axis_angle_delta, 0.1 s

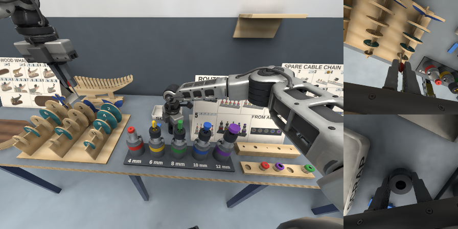R 505 -102 19, 1 0 -100, -94 -34 -1, 39. L 547 244 287, 0 0 -100, -8 -100 0, 10. Base. Camera 122 -18 462, 73 -16 -66, -21 -98 0

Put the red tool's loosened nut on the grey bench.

right position: 0.0 0.0 -0.1; rotation: 0.64 -0.18 0.75 0.1; gripper: 5.5
left position: 0.0 0.0 0.0; gripper: 0.0
base: 0.0 0.0 0.0
